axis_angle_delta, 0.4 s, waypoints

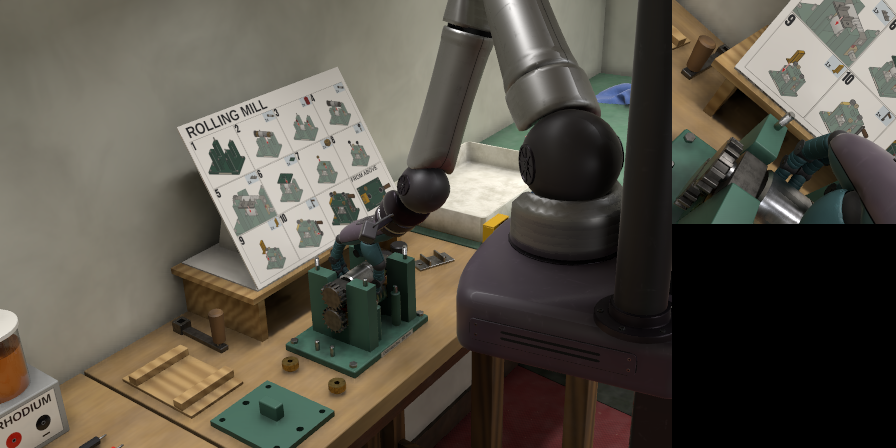R 444 -145 105, 8 -8 -99, 98 -15 10, 50, tips 15 14 124, 24 80 126, 7 79 125, -10 41 62, -22 40 56. Camera -195 950 798, 48 -77 -42, -86 -50 -6

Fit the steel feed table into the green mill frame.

position: -0.1 0.0 6.8; rotation: 0.82 0.58 0.02 0.5; gripper: 4.9; thumb: 0.0 0.0 0.0; index: -0.1 -0.1 0.0; middle: 0.0 0.0 0.0; ring: 0.0 -0.1 0.3; little: 0.1 -0.1 0.3
